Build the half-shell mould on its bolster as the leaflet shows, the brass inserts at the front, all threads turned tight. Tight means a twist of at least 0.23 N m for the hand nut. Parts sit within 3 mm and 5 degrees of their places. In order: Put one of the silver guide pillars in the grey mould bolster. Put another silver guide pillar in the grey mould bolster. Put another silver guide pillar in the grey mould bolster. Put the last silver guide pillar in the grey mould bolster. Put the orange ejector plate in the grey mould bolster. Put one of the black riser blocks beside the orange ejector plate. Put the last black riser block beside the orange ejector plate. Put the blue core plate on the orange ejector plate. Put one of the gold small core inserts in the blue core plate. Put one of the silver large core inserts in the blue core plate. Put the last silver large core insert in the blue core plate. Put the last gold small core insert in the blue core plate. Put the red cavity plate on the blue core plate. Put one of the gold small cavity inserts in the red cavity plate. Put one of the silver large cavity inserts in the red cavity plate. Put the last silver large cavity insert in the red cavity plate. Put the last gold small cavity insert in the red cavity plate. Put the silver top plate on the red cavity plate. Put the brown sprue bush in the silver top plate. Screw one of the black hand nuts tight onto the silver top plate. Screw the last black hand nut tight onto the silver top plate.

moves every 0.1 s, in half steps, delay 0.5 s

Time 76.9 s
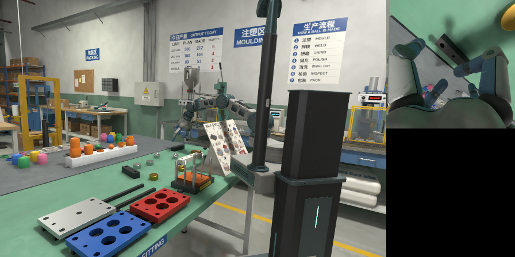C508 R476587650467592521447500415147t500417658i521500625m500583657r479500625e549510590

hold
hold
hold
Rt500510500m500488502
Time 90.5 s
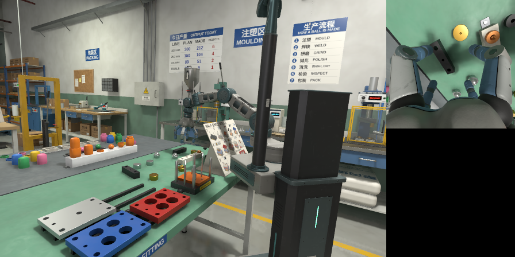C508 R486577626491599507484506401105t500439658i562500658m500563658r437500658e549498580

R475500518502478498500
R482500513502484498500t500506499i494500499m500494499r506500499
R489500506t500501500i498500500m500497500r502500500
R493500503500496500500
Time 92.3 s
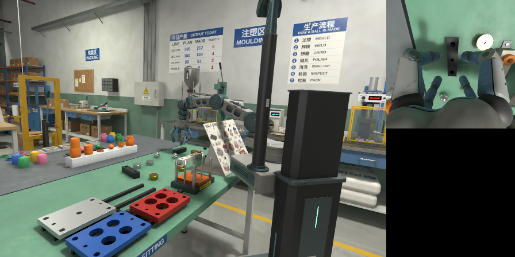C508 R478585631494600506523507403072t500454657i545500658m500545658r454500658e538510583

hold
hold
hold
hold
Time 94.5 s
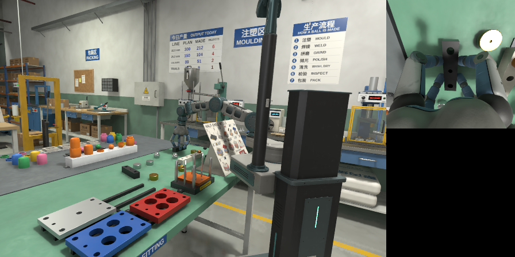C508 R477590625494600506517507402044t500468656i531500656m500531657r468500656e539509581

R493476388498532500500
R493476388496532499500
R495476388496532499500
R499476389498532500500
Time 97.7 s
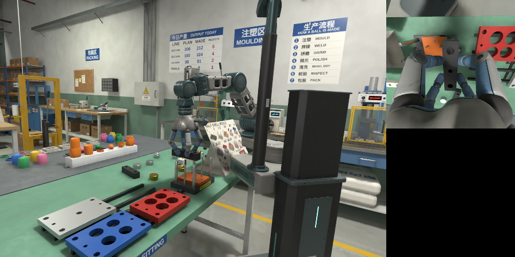C508 R495560475506600506403507478044t500468656i531500656m500531657r468500656e547483515

hold
R500502500
hold
Rt500517493i472499486m499469484r529499486
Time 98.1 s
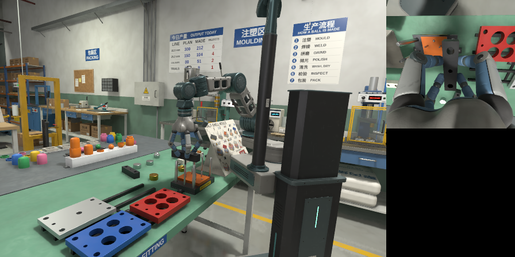C508 R495563475506600506403507477044t500468656i531500656m500531657r468500656e547484515

hold
R500502500
R500514500
R500530502
R500544502
R500550500
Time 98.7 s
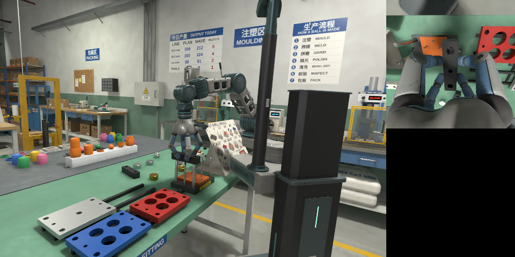C508 R495564475506600506403507477044t500468656i531500656m500531657r468500656e547484515

R500554500
R500554500
R502554502
R500550500500500502500
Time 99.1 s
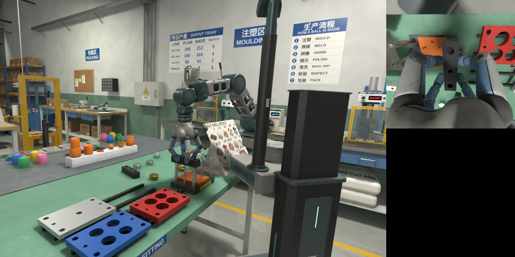C508 R495570475506600506403507477044t500468656i531500656m500531657r468500656e546486514

R500546500
R500538500
R500530502
R500516502
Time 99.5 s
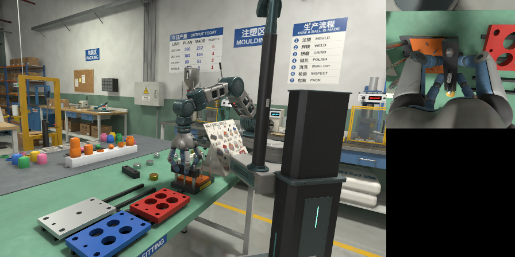C508 R495582475506600506403507477044t500468656i531500656m500531657r468500656e544489512

R500506502
hold
hold
R500502500t500509497i485500494m499484493r515500494
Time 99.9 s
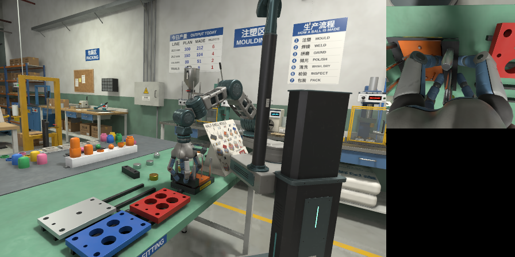C508 R495591475505600506403507477044t500468656i531500656m500531657r468500656e542493511

Rt500501500i501500500m500501500r501500500
Rt500498500i502500500m500502500r498500500
Rt500496500i504500500m500504500r496500500
Rt500493500i506500500m500508500r494500500
Rt500492501i507500501m500509500r493500500
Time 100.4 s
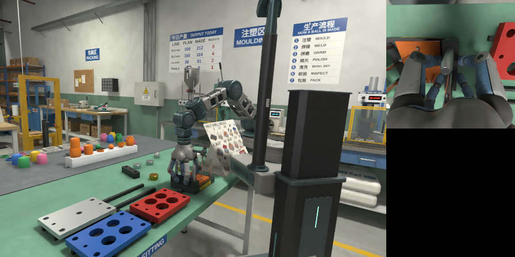C508 R495591475505600505403506477044t500468656i532500656m500531657r468500656e542493511

Rt500495501i506500501m500506500r492500501
Ri503500501m500502500r493500501
R500494500
R500484500
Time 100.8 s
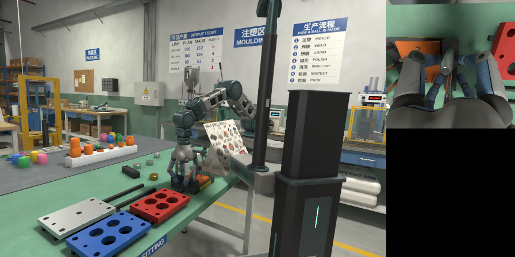C508 R495591475505600506403506477057t500462656i537500656m500538657r463500657e542493511

R500464500r501500500
R502440500498500502500r502500500e520478515
R502418500497500504500r503500500e528474518
R502404502497500504500
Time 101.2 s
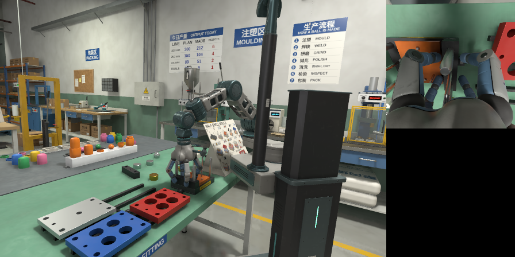C508 R495591475505600506403506477064t500458657i541500657m500542657r456500657e542493511

R500398500495500503500
R500396500495500503500
R502400500
R500408500498500502500
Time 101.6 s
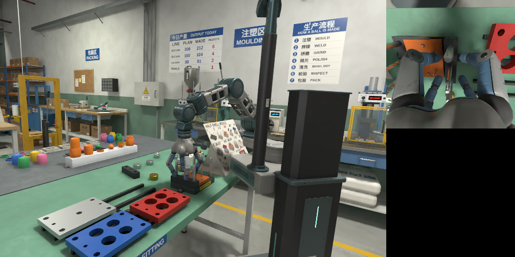C508 R495580475504600504403505477064t500458657i541500658m500542657r457500657e546489513

R500430500498500502500
R500454500
R502474500
R500490500500500500500
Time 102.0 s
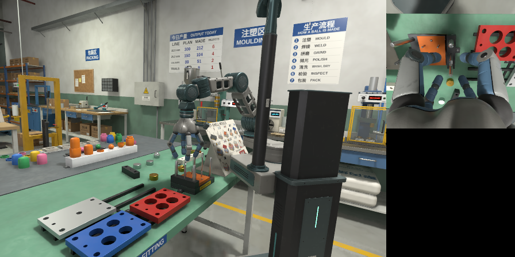C508 R495558475501600501403501477064t500458657i541500658m500542657r459500657e551481518

hold
R500500500
hold
hold
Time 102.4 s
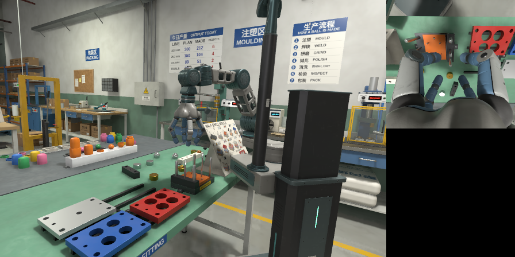C508 R495547475500600500403500477064t500458657i541500658m500542657r459500657e552479519

hold
B497500504
B488500516
B475499534
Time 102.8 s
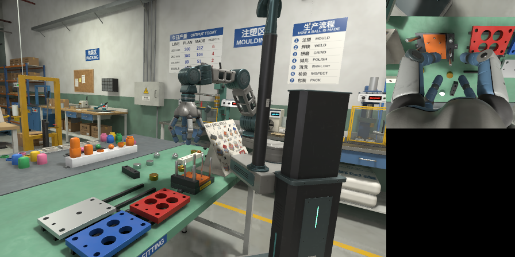C508 R495547475500600500403500477064t500458657i541500658m500542657r459500657e552478519

R503500492 B464498551
R503500492 B456497561
B451497564
R500500498 B451497564
B455498559
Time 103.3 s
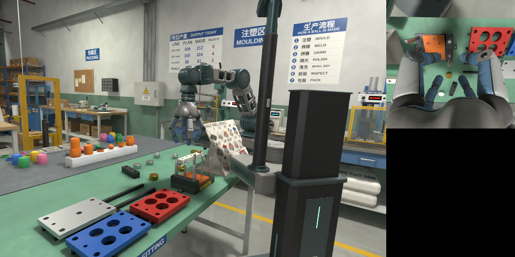C508 R496547470500600500403500474064t500458657i541500658m500542657r459500657e552478512

B463498549
B473499535
R499498506 B486499518
B499500508
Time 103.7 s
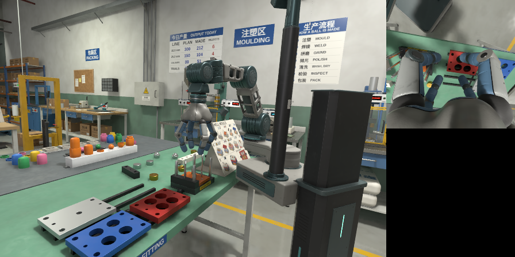C508 R512547425500600500411500454064t500458657i541500658m500542657r459500657e557479482

B510500516
B519500534
B526501551
R500500498 B531502563
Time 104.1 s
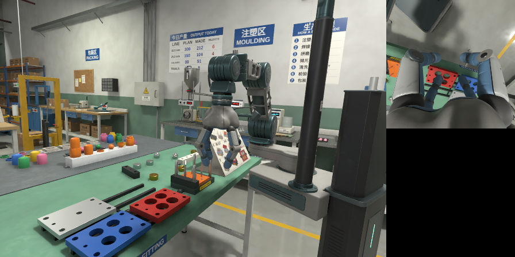C508 R524547403500600501417500445064t500458657i541500658m500542657r459500657e562479464

B535502569
B536502569
B535502566
B531502559
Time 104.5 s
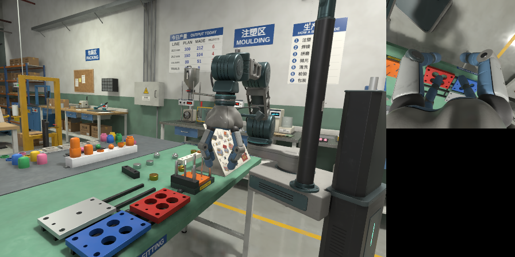C508 R524547402500600500420500440064t500458657i541500658m500542657r459500657e557478465

B525501546
B517501530
R500500502 B508500514
hold
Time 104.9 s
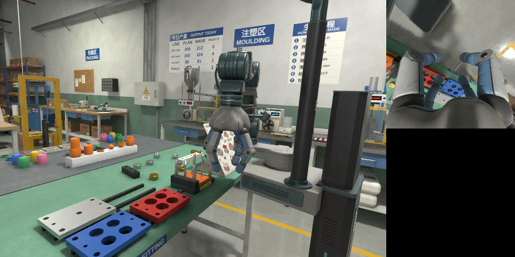C508 R527547395500600500434500425064t500458657i541500658m500542657r459500657e547479463

hold
hold
hold
hold
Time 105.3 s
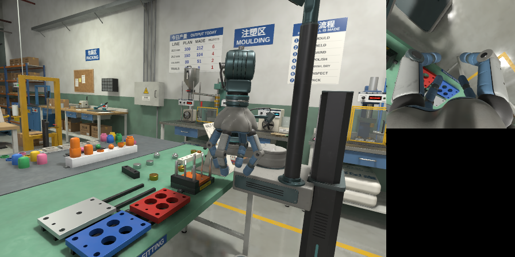C508 R530547391500600500444500417064t500458657i541500658m500542657r459500657e542479462

hold
hold
hold
hold
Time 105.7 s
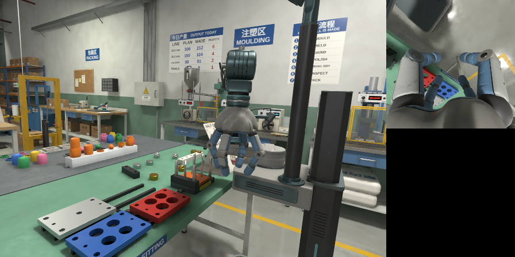C508 R530547391500600500444500417064t500458657i541500658m500542657r459500657e542478462

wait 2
R493502509500502500500t500496500i504500500m500504500r496500500
R482506522500504500500
R463512541500510500500
R448518559500514500500
R436524573500516500500
R431524580500518500500
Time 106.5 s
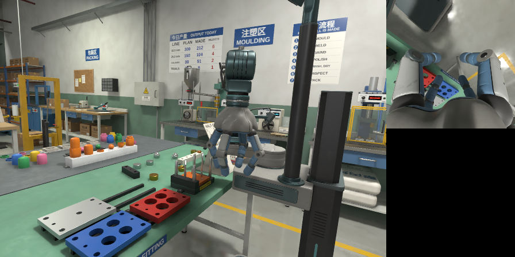C508 R529547391500600500444500417065t500458657i542500658m500542657r458500657e542478462

R429526582500520500500
R427526582500520500500
R427526582500518500500
R429524582500518500500
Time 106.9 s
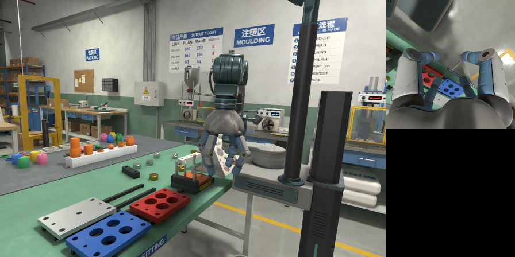C508 R518551405500600500436500424072t500454657i545500658m500546657r455500657e541477471

R429524582500520500500
R429526582502520500500
R429526582502518500500
R429526582500518502500e485514532
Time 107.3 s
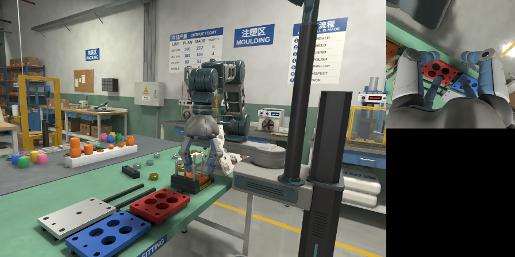C508 R503557422500600500426500433072t500454657i545500658m500546657r455500657e538475482

R428526584500520502500
R428526584500520500500
R427526580500520500500
R427526580500518500500
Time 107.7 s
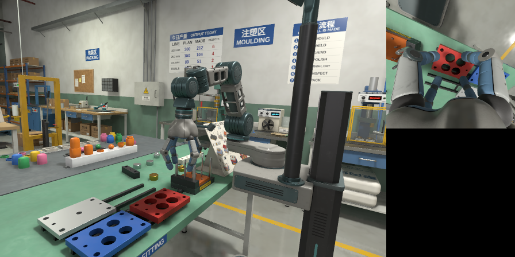C508 R488562439501600500417501444072t500454657i545500658m500546657r455500657e535476489

R429524582502518502500
R429526582502518502500
R427526582500520502500
R429526582500520500500
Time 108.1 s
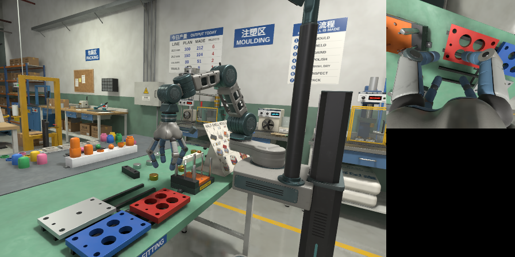C508 R475567454501600500411500455072t500454657i545500658m500546657r455500657e529479495

R429526582500520500500
R427526580502518502500
R427526582502518502500e454540525
R429526582500520502500e451546529
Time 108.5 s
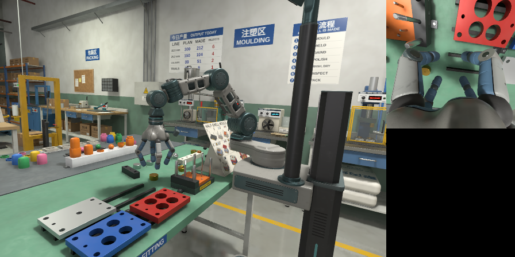C508 R460573471500600500406500467072t500454657i545500658m500546657r455500657e521483500

R429526582500520500500
R429526580500518502500
R434524573502516502500
R441520566502516502500
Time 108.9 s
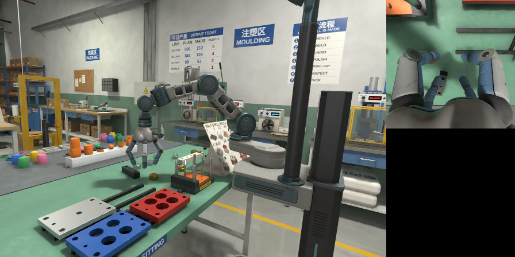C508 R443579490501600500402501482072t500454657i545500658m500546657r455500657e511490505

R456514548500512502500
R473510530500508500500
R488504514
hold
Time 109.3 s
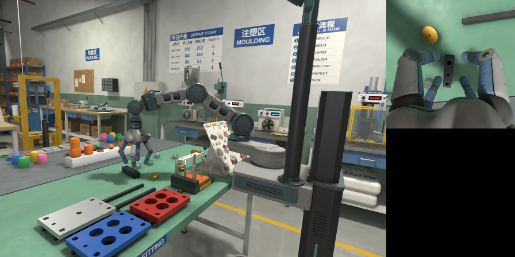C508 R430583505501600500400501493072t500454657i545500658m500546657r455500657e500500510

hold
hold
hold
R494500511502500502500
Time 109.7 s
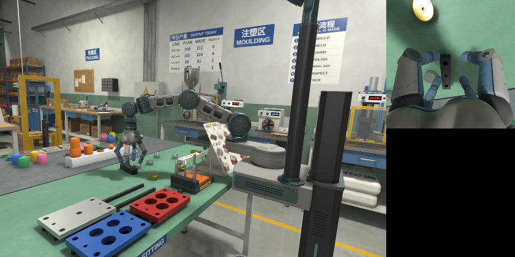C508 R424586512501600500400501500072t500454657i545500658m500546657r455500657e494506512

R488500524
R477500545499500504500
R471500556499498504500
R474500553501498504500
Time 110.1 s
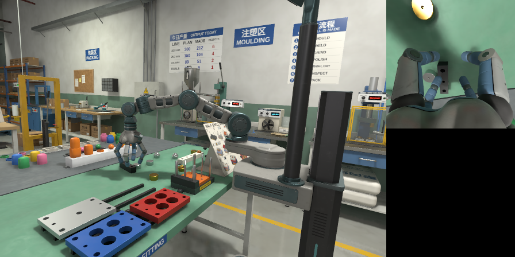C508 R424586512501600500400501500072t500454657i545500658m500546657r455500657e494506512

R480500535
R490500515
R497500506
hold
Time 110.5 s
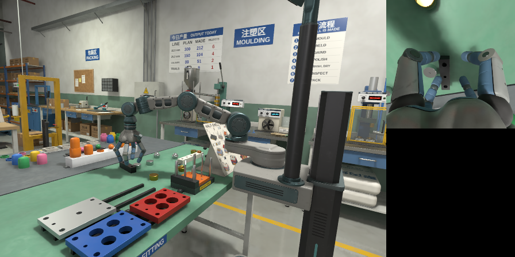C508 R419586522498600500400498499072t500454657i545500658m500546657r455500657e492509515

hold
hold
hold
hold
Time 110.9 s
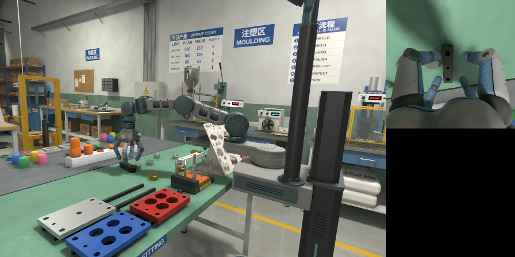C508 R417586525497600501400497499072t500454657i545500658m500546657r455500657e490512516

R495500509501500504500
R491500519501500506500
R488498524501500506500
R488500524501502506500
R492500513
R499500506502500502500
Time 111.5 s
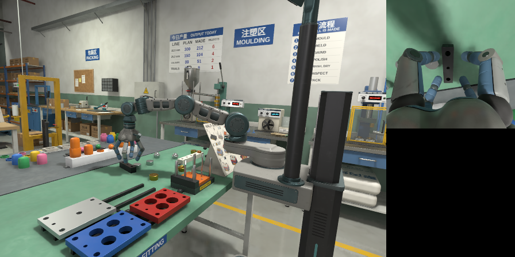C508 R417586526496600501400496499072t500454657i545500658m500546657r455500657e490512516

hold
hold
hold
R500510502
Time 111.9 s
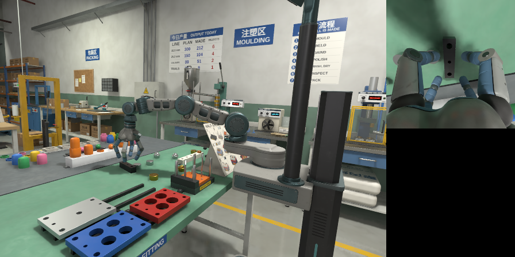C508 R415586530492600502400492500072t500454657i545500658m500546657r455500657e491513518

R500522502
R500540502498500498500
R500550500e493532505
R500544500
R500530500
